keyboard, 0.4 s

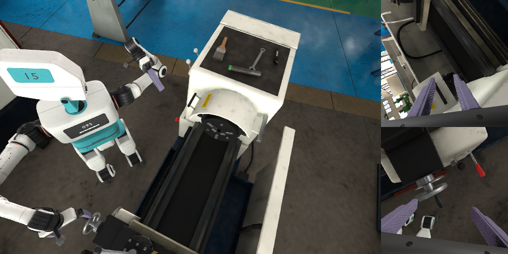R -461 1039 46, 0 100 0, -84 0 -54, 128. L -95 805 693, 59 52 -62, -18 83 53, 44. Camera 2081, 7 87 49, 100 -8 0

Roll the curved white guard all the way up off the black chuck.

L> d72 r38 w5 k5 q17 j15
